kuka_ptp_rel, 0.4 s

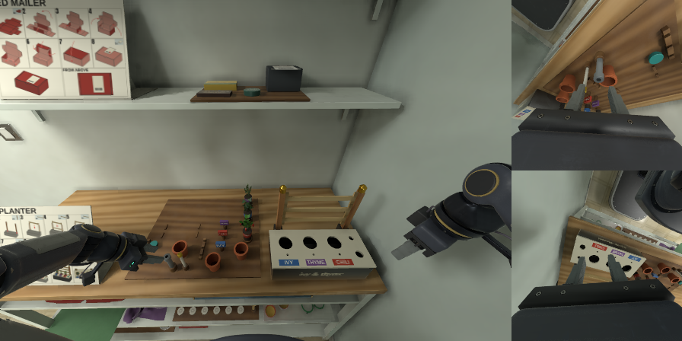R joints 13 -21 -3 105 -14 84 -42, 274 -358 333, 15 7 -99, -43 90 0, 41. L joints 3 4 -34 119 22 45 -99, 365 334 150, 34 -36 -87, 71 70 -2, 43. Torso joints 550. Base. Camera 59 -1 720, 81 -1 -59, -1 -100 0

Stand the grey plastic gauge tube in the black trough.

L: PTP_REL {A1 0.52, A2 -0.13, A3 -0.32, A4 0.22, A5 0.81, A6 -0.35, A7 -1.30}
